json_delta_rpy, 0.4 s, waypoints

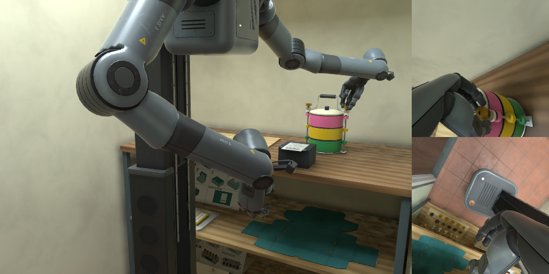R 191 -6 886, 14 92 -36, -29 -31 -91, 35, tips 17 21 124, 26 72 125, 6 73 124, -15 73 121. L 385 720 1049, -27 -12 -95, 40 -92 0, 26, tips 17 -26 123, 25 -68 125, 6 -69 124, -13 -41 61. Base. Camera 356 -884 1244, -35 91 -21, 93 36 -1

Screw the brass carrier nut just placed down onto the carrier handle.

{"right": {"position": {"x": -0.8, "y": -0.2, "z": 0.2}, "rotation": {"roll": 0.0, "pitch": -0.1, "yaw": 0.0}, "thumb": {"thumb_x": 0.0, "thumb_y": -0.3, "thumb_z": 0.0}, "index": {"index_x": -0.1, "index_y": 0.2, "index_z": 0.0}, "middle": {"middle_x": 0.0, "middle_y": 0.1, "middle_z": 0.0}, "ring": {"ring_x": -0.4, "ring_y": -0.1, "ring_z": 0.0}}, "left": {"position": {"x": -1.6, "y": 0.5, "z": 0.0}, "rotation": {"roll": 0.0, "pitch": 0.0, "yaw": -0.1}, "grip": 0.28, "thumb": {"thumb_x": 0.1, "thumb_y": -0.1, "thumb_z": -0.1}, "index": {"index_x": 0.0, "index_y": -0.8, "index_z": 0.2}, "middle": {"middle_x": 0.0, "middle_y": -0.1, "middle_z": 0.0}, "ring": {"ring_x": 0.0, "ring_y": 1.0, "ring_z": 5.0}}}
